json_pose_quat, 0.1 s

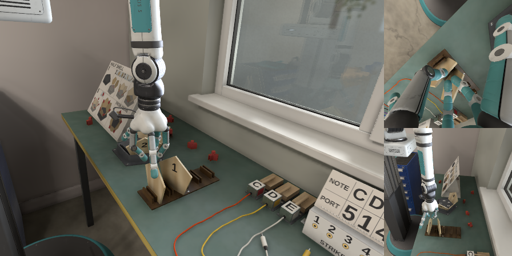R 334 -295 129, 0 0 -100, 100 -7 0, 14, tips 0 -14 146, 113 -36 129, 8 12 146, -9 12 146, -113 -37 129. Base. Camera 50 -834 486, 58 71 -40, 79 -60 7
{"arm": {"position": [0.334, -0.295, 0.129], "rotation": [0.001, 0.731, 0.682, 0.000], "gripper": 0.014, "thumb": [0.000, -0.014, 0.146], "index": [0.113, -0.036, 0.129], "middle": [0.008, 0.012, 0.146], "ring": [-0.009, 0.012, 0.146], "little": [-0.113, -0.037, 0.129]}, "base": [0.000, 0.000, 0.000]}

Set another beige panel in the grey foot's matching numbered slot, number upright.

{"arm": {"position": [0.334, -0.295, 0.113], "rotation": [0.001, 0.732, 0.681, 0.000], "thumb": [0.000, -0.015, 0.146], "index": [0.112, -0.037, 0.129], "ring": [-0.009, 0.013, 0.146], "little": [-0.113, -0.036, 0.129]}}
